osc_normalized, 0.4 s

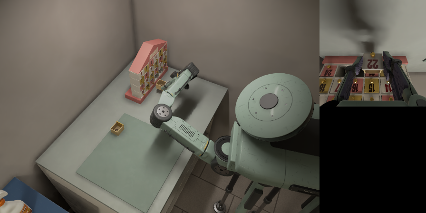R 622 -485 82, 59 -15 -79, 24 97 0, 49. Base. Camera 352 644 1255, 18 -62 -76, -97 -26 -1

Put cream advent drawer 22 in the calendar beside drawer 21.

[0.079, -0.349, -0.012, -0.001, 0.002, 0.010, 0.33, 0.000, 0.000, 0.000]
